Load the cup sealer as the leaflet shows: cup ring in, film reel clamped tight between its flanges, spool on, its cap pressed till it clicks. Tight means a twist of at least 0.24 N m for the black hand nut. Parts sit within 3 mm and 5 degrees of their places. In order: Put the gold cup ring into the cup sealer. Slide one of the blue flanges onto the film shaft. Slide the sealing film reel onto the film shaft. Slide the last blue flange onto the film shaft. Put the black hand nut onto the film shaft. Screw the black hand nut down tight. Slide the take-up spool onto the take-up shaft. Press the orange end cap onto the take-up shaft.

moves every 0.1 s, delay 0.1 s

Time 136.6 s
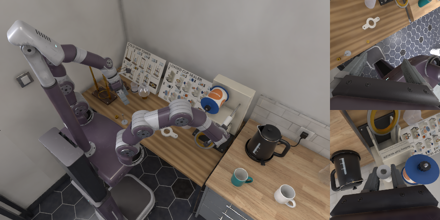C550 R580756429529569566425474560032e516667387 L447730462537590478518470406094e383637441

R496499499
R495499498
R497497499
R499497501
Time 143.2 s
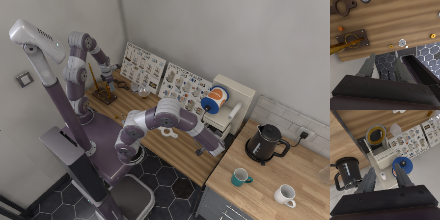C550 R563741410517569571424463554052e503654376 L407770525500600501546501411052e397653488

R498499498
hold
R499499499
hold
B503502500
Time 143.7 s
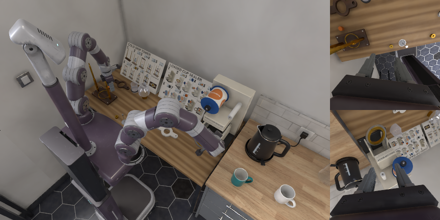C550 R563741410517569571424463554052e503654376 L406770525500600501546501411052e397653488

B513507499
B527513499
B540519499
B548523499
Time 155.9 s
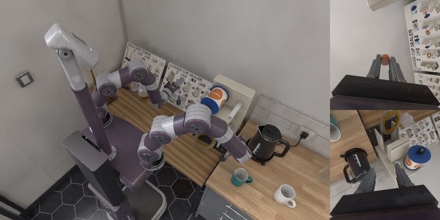C550 R592741394518568571424463554052e534654358 L530735500563500577462587531025e472671443

B464436499
B465437499
B465437499
B466439500
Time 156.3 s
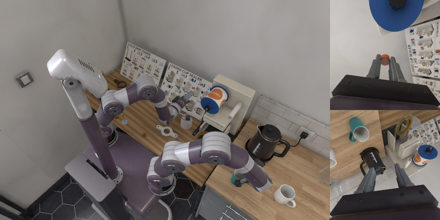C550 R604741365518568571425463554052e545654329 L542735471564500577462587531025e484671414

B468442500
B469445499
B472449499
B474454500
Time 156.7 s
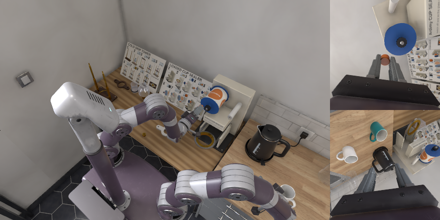C550 R614741339518568571425463555052e555654303 L553735444564500577462587531025e494671389

B477459500
B480465500
B484470500
B488477500
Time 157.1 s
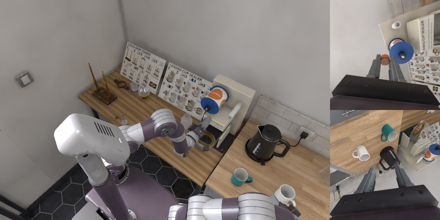C550 R621741322518568571425463554052e560654290 L559735428564500577462587531025e499671376

B491483499
B494491499
hold
hold
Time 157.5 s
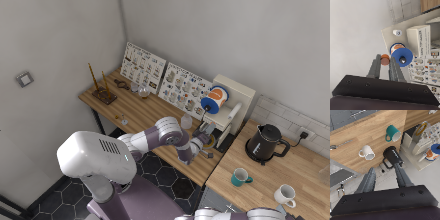C550 R624741314518568571425463555052e563654282 L563735420564500577462587532025e503671368

hold
hold
hold
hold
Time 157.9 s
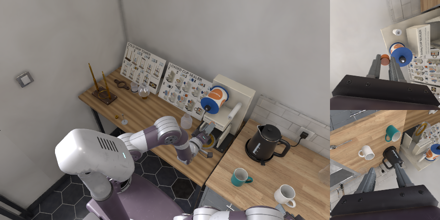C550 R623741315518569570425464555052e563654281 L562736421564500577462587531025e503671367

hold
hold
hold
hold
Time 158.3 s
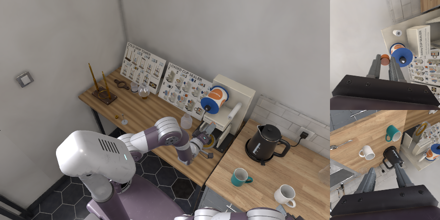C550 R624741314518568571425463555052e563654281 L562735420564500577462587532025e503671367

L503502503
L510506508
L519512517
L527518524
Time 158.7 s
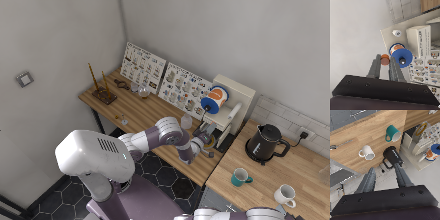C550 R624741314518568571425463555052e563654281 L564737422564500577462587532025e504673368

L531521528
L530520527
L522514519
L513509511500500500500
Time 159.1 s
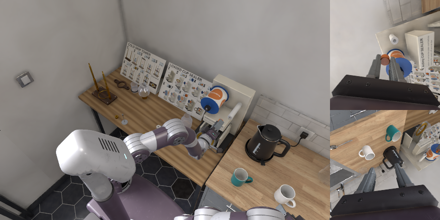C550 R624741315518569571425463555052e563654281 L578745433563499577462587532025e510684375

L504503505
L499500501
hold
hold
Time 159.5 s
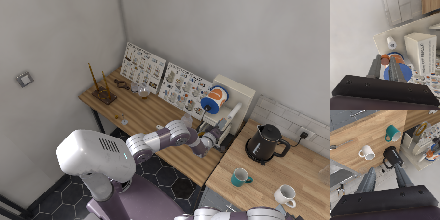C550 R624741314518568571425463555052e563654281 L581748436563499577462587532025e512689377

L506507505
L513514509499500500500
L516517511
L515516510499500501500
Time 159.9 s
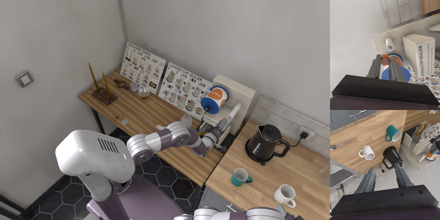C550 R624741314518569571425463555052e563654281 L584751438563500578462587531025e514693377

L508509506
hold
L498499499
hold
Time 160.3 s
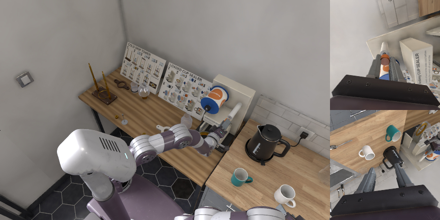C550 R624741315518569571425463555052e563654281 L589755441563501578461587531025e515699379

L499499500
L501498502
L502498503
L502498504
